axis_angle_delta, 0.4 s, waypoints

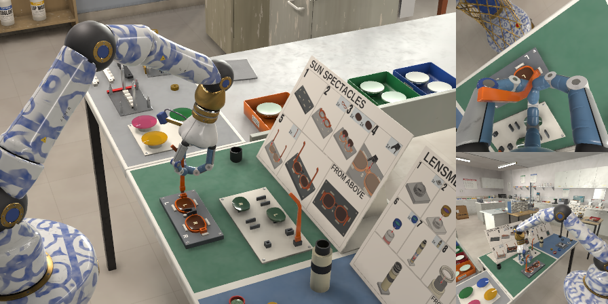R 478 187 84, -33 -1 -94, 82 49 -29, 0, tips 0 -9 133, 12 2 131, -1 2 129. Base. Camera 96 -1145 1033, 29 79 -54, 94 -35 -1

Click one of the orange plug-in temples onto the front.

position: 0.1 0.0 -0.2; rotation: -0.64 -0.32 0.70 3.3; gripper: 2.2; thumb: 0.0 2.2 -2.2; index: -3.2 -1.3 -3.1; middle: 2.0 -1.4 -2.7
base: 0.0 0.0 0.0
